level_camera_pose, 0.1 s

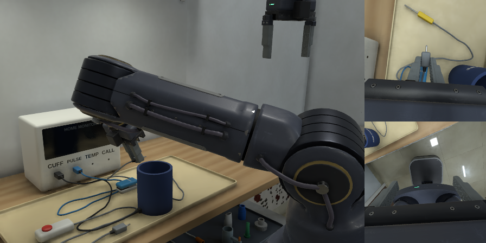R 250 50 821, 0 100 0, 90 0 44, 110. L -128 350 905, 29 90 32, 74 0 -67, 17. Base. Camera 447, 0 26 97, 100 -1 0
R562513455500600500590500544110 L468587476529590532574500433017 B500500500

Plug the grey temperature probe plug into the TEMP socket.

L464587477521590538588500452000
